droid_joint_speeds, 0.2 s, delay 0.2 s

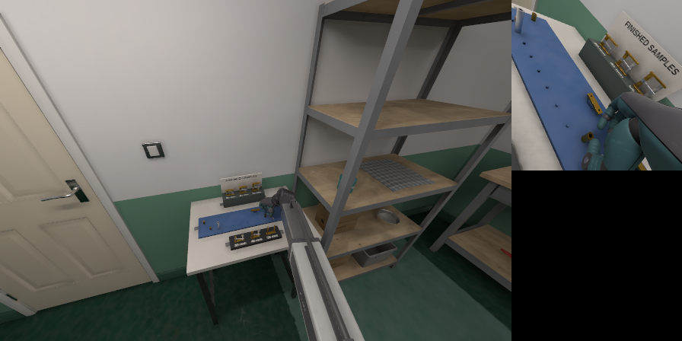R joints -8 86 171 25 -57 -46, 759 183 31, 0 -1 -100, 70 72 0, 4, tips 18 32 104, 18 64 104, 6 36 87, -9 31 78, -18 32 70. Torso joints 581. Base. Camera 43 180 783, 84 8 -53, 9 -100 0

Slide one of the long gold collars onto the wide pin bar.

[0.00, -0.06, 0.005, 0.02, 0.05, -0.03, 0.96, 0.000, 0.000, 0.000, 0.000, 0.000, 0.000, 0.000, 0.000, 0.000, 0.000, 0.000, 0.000, 0.000, 0.000, 0.000, 0.000, 0.000, 0.000, 0.00]
